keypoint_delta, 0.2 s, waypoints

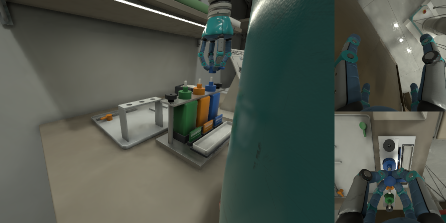R 143 16 441, 1 100 0, -1 0 -100, 17, tips 0 -14 122, 13 0 123, 0 16 122, -17 0 123. L -445 -56 -292, 0 100 0, 51 0 86, 126, tips 0 73 123, 73 0 123, 0 -73 123, -73 0 123. Base. Head -60 20. Camera 222, 0 35 94, 100 0 0

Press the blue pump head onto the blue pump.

R499502501499500485500500514t500512493i480502488m501481489r520502489 L500500500500499500500499500 B499500500
